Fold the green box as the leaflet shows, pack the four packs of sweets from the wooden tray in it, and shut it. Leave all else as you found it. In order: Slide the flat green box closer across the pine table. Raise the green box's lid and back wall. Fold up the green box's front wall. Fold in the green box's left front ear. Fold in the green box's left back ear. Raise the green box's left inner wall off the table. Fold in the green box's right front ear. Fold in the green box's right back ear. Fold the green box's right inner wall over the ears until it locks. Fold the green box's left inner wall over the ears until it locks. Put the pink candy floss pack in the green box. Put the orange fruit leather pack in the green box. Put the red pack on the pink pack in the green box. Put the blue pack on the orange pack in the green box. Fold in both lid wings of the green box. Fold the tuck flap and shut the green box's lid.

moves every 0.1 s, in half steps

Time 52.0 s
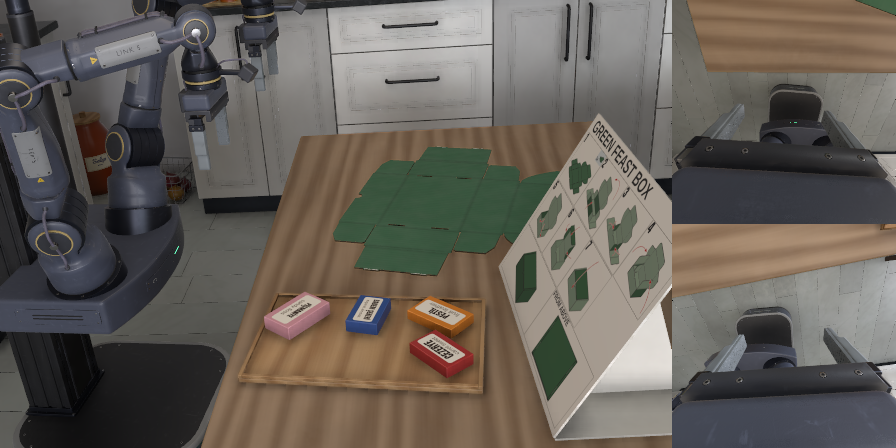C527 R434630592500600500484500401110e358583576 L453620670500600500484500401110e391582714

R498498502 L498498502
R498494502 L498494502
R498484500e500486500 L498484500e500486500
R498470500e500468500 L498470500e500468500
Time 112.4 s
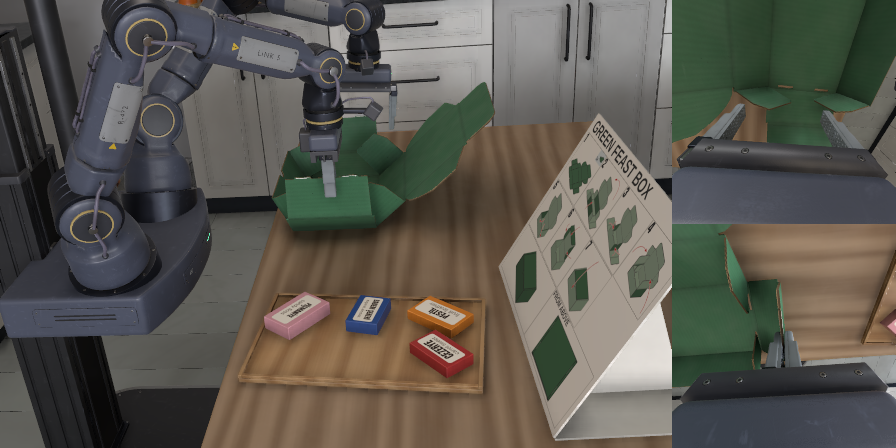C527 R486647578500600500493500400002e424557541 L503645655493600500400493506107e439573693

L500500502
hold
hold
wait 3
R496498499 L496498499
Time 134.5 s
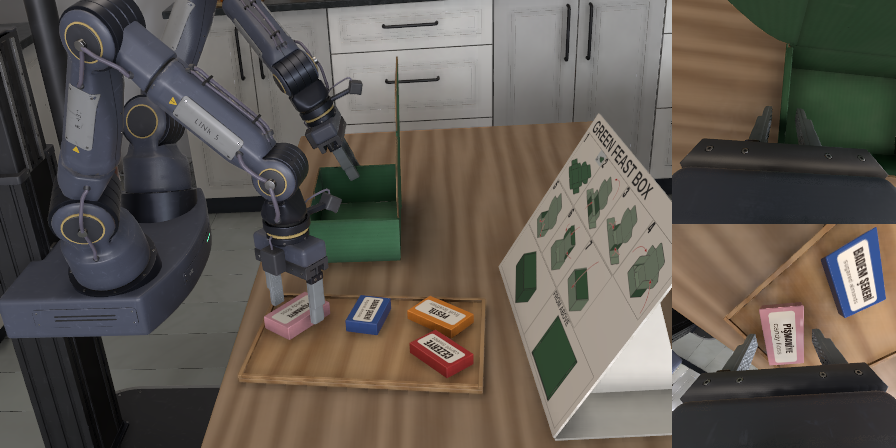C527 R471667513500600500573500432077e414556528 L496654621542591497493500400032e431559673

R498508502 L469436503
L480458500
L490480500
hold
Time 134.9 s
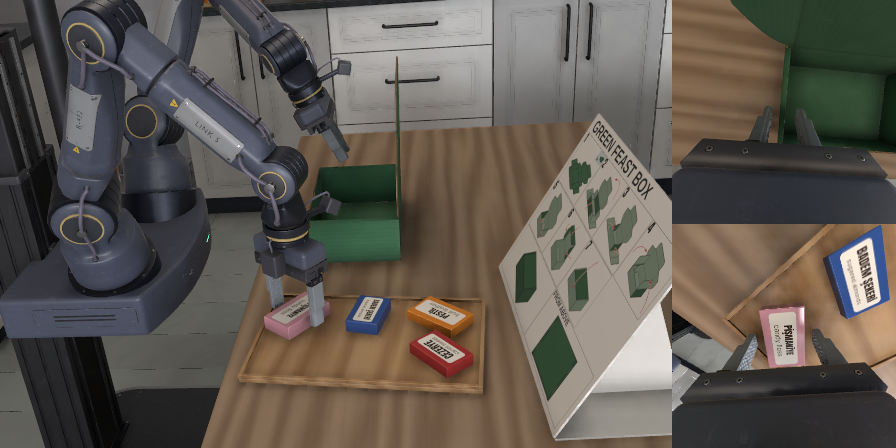C527 R471668514500600500573500432077e415556528 L492647621542591497493500400032e423556675

hold
R500498502500500500476
hold
hold
R498500500
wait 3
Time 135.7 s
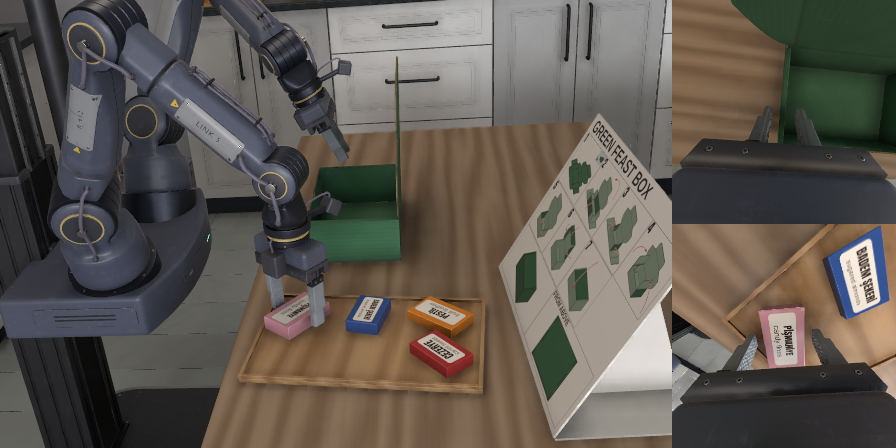C527 R472668514500600500573500432073e415556528 L492647621542591497493500400032e423556675

hold
hold
R498498502500500500497
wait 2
R498498500500500500496
R498498500500500500509
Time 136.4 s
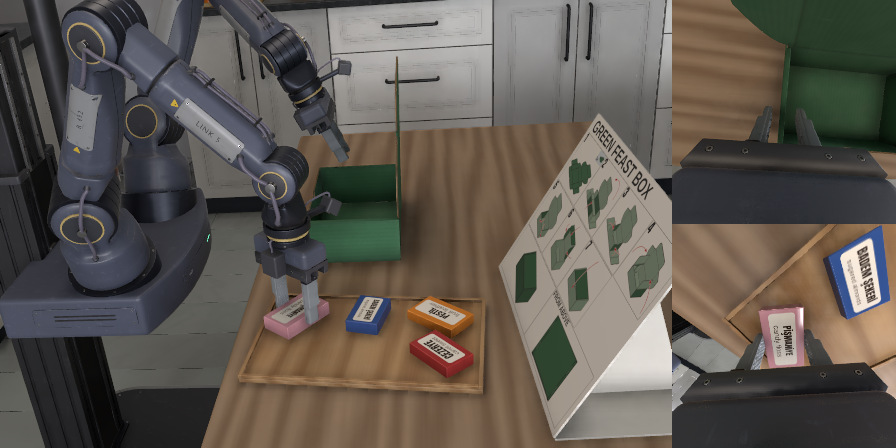C527 R471668514500600500573500432053e415556528 L492647621542591497493500400032e423556675

hold
hold
R500498502500500500490
R500498502500500500509
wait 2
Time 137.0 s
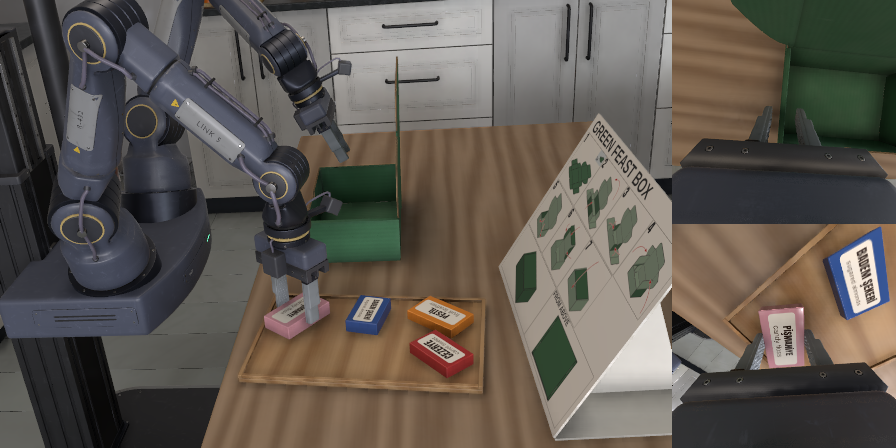C527 R472668514500600500573500432054e415556528 L492647621542591497493500400032e423556675

R498482500 L501492506500508502500
R500462500 L504484513499516506500
R506442503500508500500 L506470521498528512500
R517430507500518500500 L509460528499540518500
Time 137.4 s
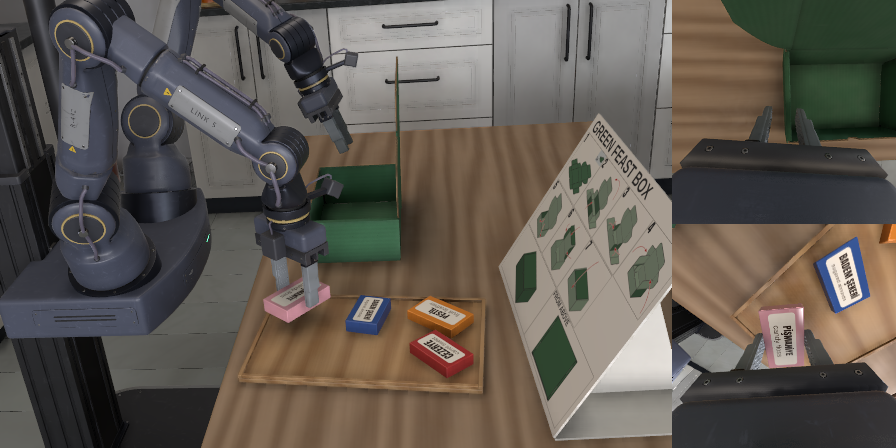C527 R473659514500600500570500429054e411555528 L494642624535593490477499403032e421556678

R536438515500536500500 L512454533498548520500
R553446522500550500500 L514450535498552522500
R557456533500554500500 L516450537498554522500
R551464542500550500500 L516452535498554520500
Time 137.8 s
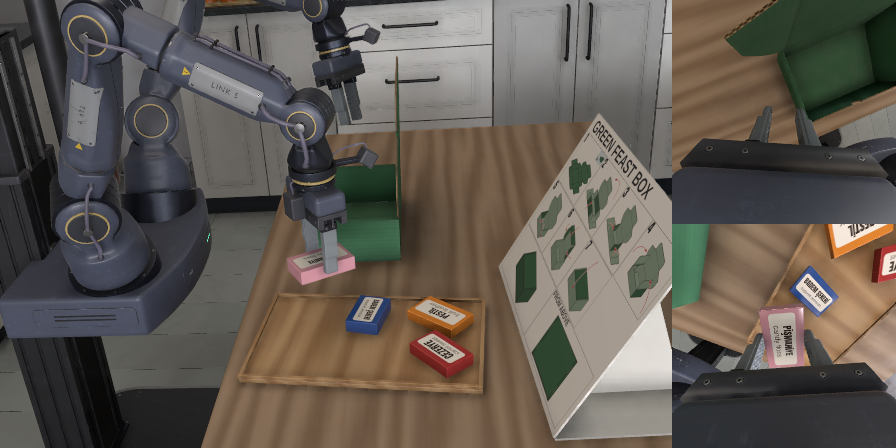C527 R484647520500600500540500409054e414554532 L497631632513597479443490419032e423559684

R542470558500544500500 L519450530499554516500e548530517
R533478577500536500500 L524450525498554510500
R523488598500528498500 L533450520497554504500
R514496612500520498500e513498551 L540448513498554498500
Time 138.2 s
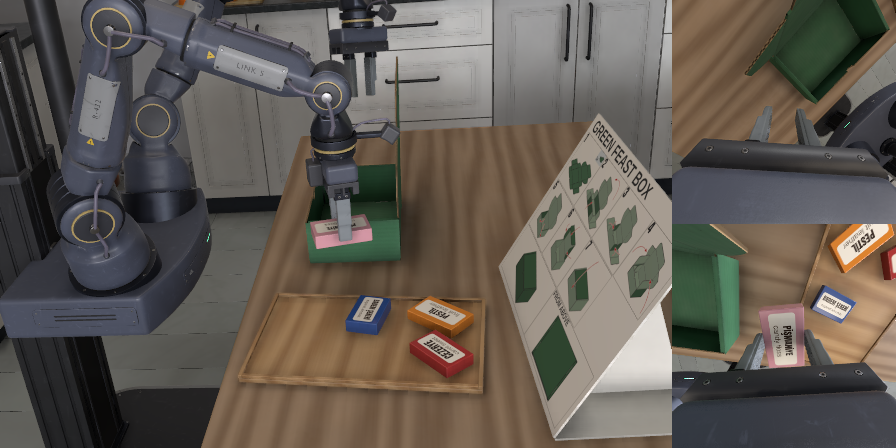C527 R491644535500600500518500402054e418555540 L503622637499597476419485444032e433565686

R509500619500514500500 L548448507499556494500
R508502625500512500500 L552446503497556491500
R507502627500514500500 L553446501496554489500
R507502627500514500500 L551450499496552489500
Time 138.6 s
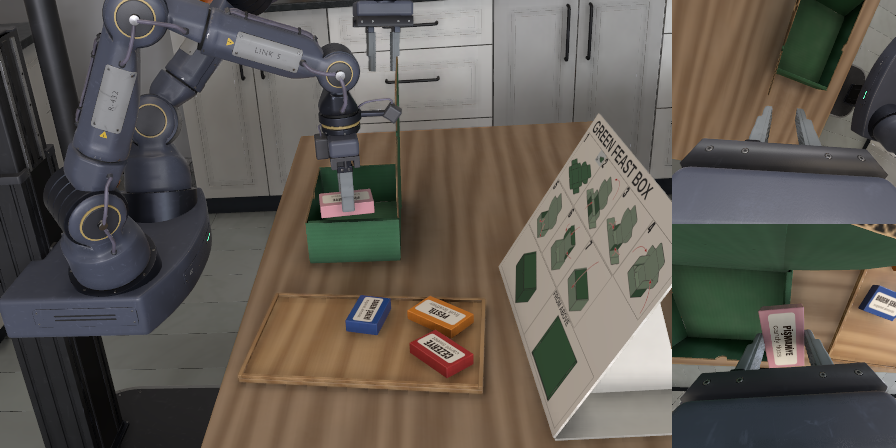C527 R493644565500600499506499400054e421555552 L515609638493597475401490487032e447573680

R507502627502512500500 L545466488496542491500
R508502625502512498500 L537486474497528493500
R506500621500514498500 L524500470501514496500
R504500611500512500500 L511506472
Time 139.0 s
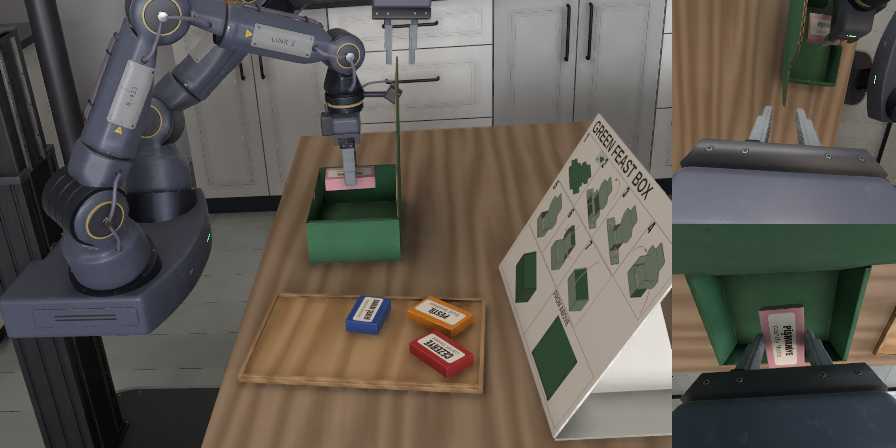C527 R495645593500600499496499400054e425558567 L523607633492596475400493506032e457579669

R504500580502508500500 L503504484
R501500551
R500500524500502498500
Re500504512
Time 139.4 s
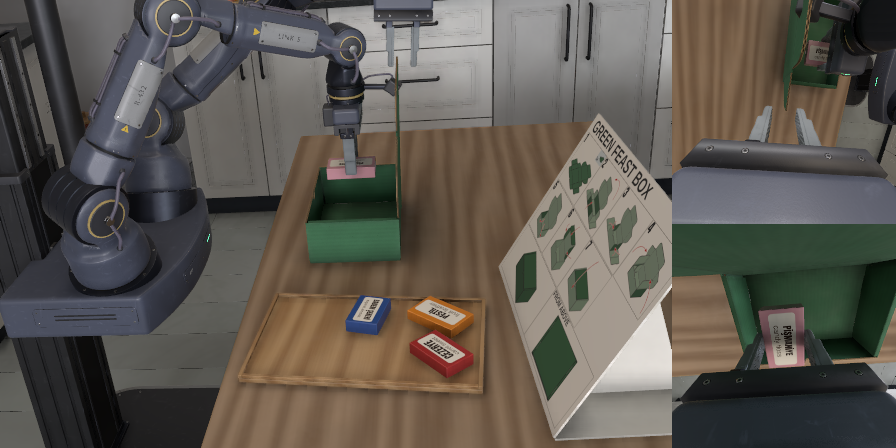C527 R496645603500600500493500400054e427561574 L523607632492596475400493505032e458579667

hold
hold
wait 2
R497498495 L496498497
L494498497
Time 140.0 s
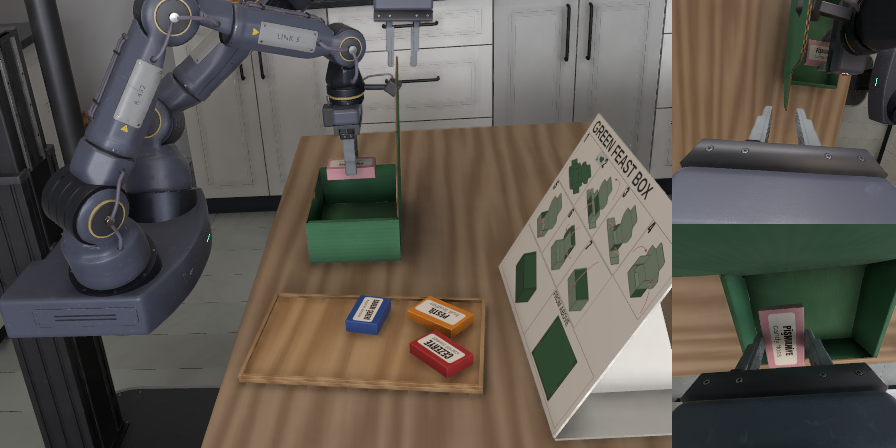C527 R496645602500600500493500400054e427561574 L523607632492596475400493505032e458579667

R499498496
hold
hold
hold
R498512500
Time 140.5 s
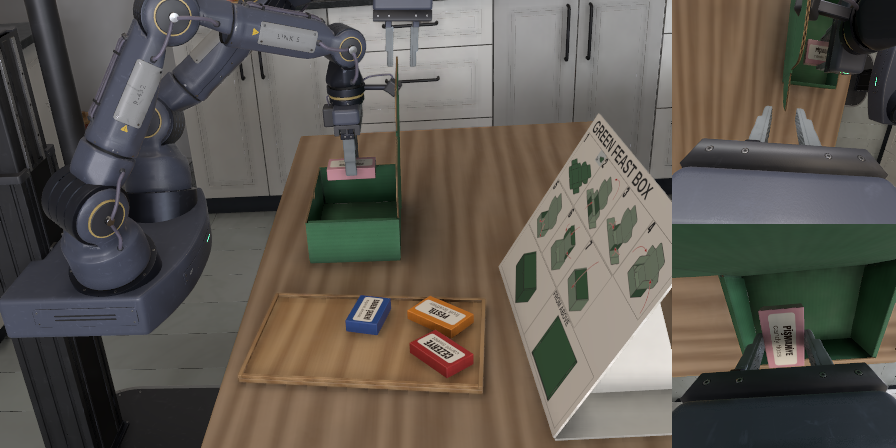C527 R496646602501600500493500400054e427561574 L523607632492596475400493505032e457579668

R498530500
R498558500
R498578500502502500500
R498578500
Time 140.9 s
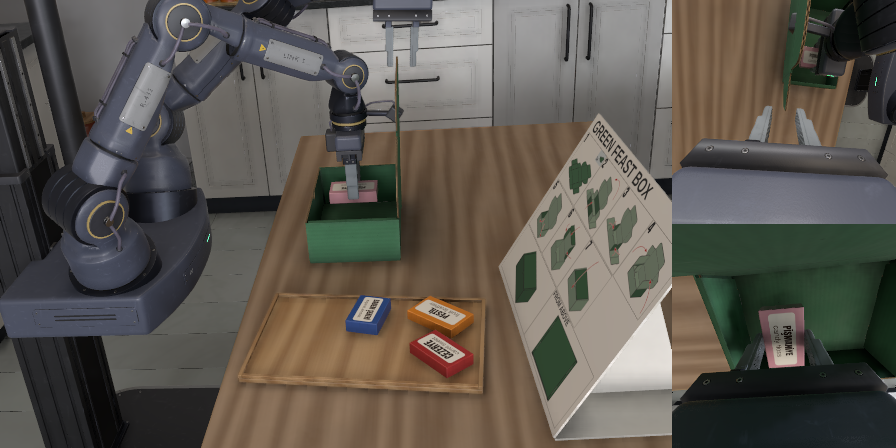C527 R496660602500600500492500400054e430564576 L523607632492596475400493505032e457579667

R496566499
R496544499
R498522498500500500515
hold
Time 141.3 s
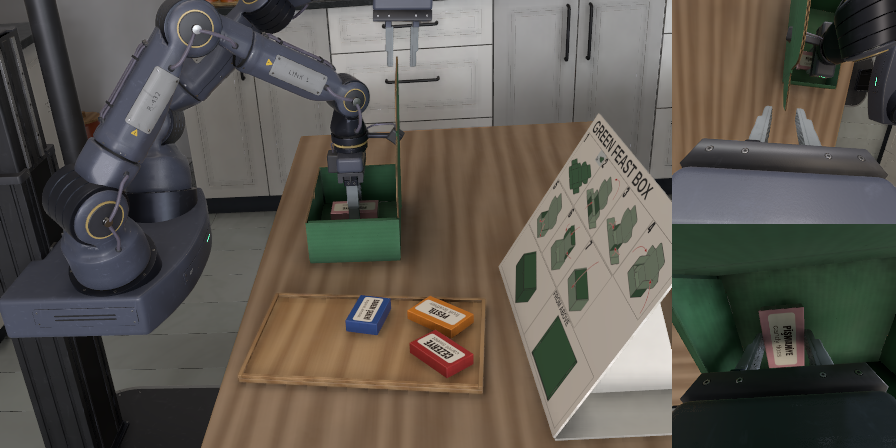C527 R496668602500600500492500400054e434567578 L523607632492596475400493505032e457579668

R498500500
hold
hold
hold
R498482498
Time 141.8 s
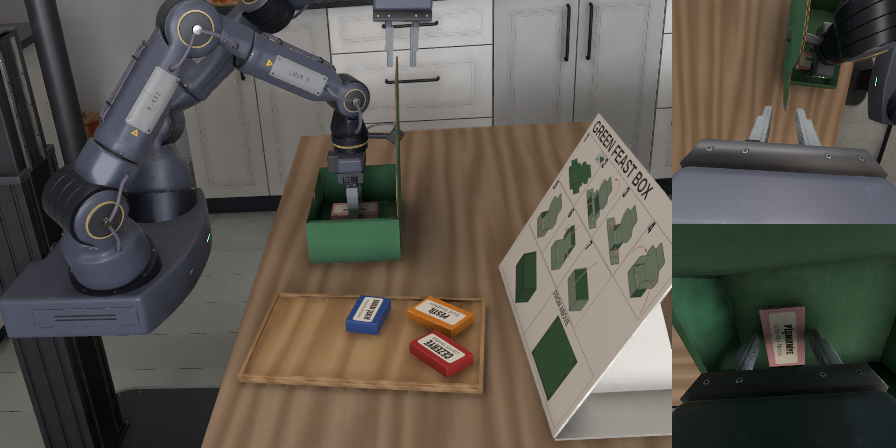C527 R496668602500600500492500400069e434568578 L523607632492596475400493505032e457579668

R498460498
R498430498
R498414489500502500500
R496418467500504500500
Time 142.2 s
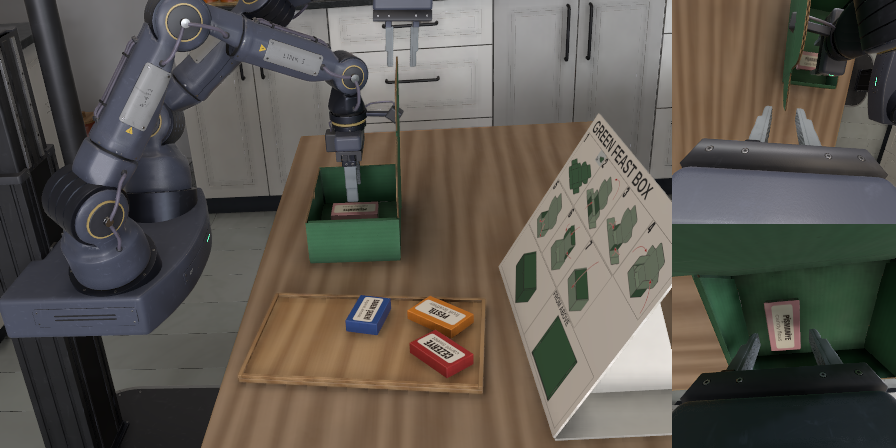C527 R496655602500600500492500400069e429563575 L523607632492596475400493505032e457579668

R493434440500508500503
R490462409500512500500e475476457
R490484386500514500505
R488494378500516500500
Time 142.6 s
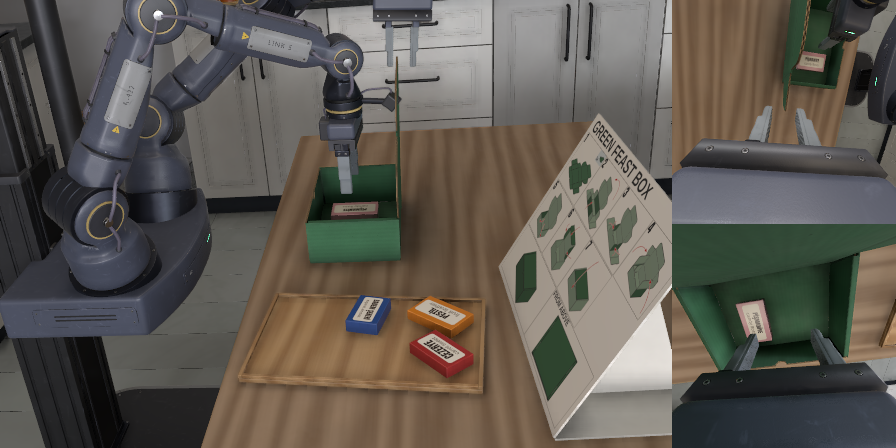C527 R495646587500600500485500401074e424558565 L523607632492596475400493505032e457580667

R489496372498516500500
R494498375498516500500
R502498378500518500503
R519498384500522500500
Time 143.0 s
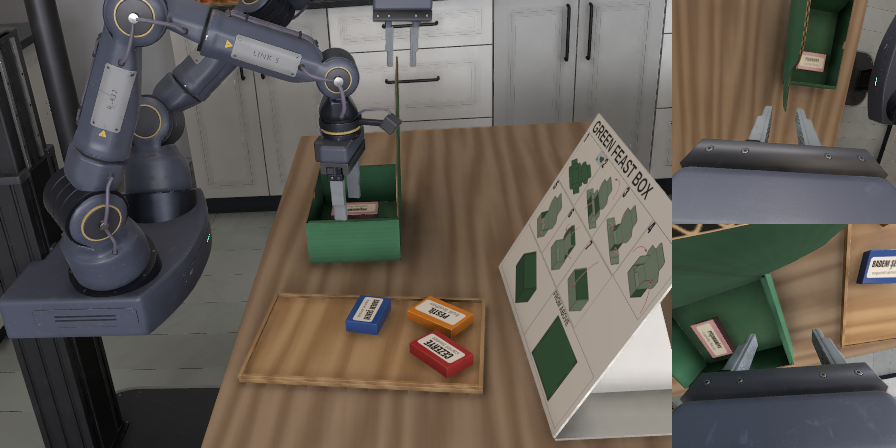C527 R494646556500600500471500404077e421555553 L523607632492596475400493505032e457579667

R535500386500524500500
R551504396500526502500
R565504398498530500500
R572506403498532500500
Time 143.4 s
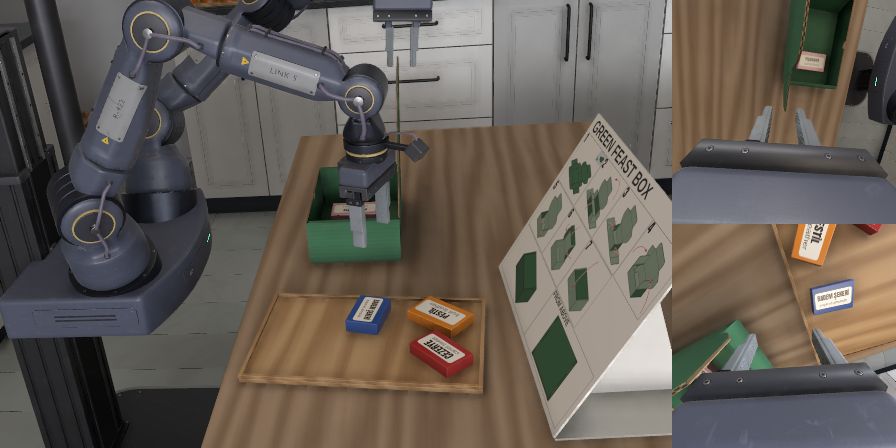C527 R505646533500600500452500412077e432561547 L523607632492596475400493505032e457579667

R575504402500532500500
R574506406500530498500
R569504413498528498500
R550502436498520498500
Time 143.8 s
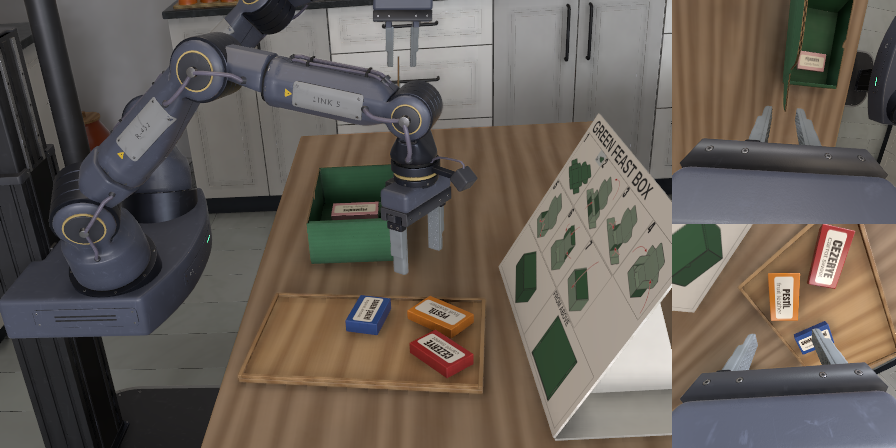C527 R519647514499600500435500424077e448577539 L523607632492596475400493505032e457579668

R529502463500512498500
R513498482500506498500
hold
hold
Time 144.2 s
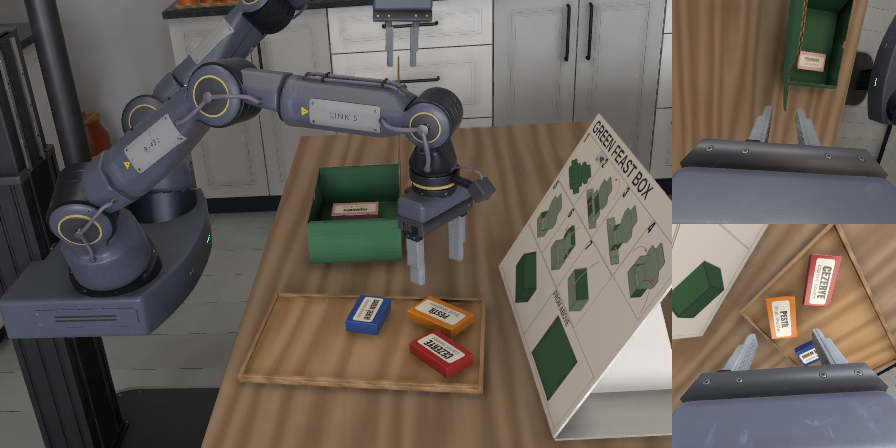C527 R525648506500600500429500430077e452583535 L523607632492596475400493505032e457579668

L498500500
hold
hold
R497498504
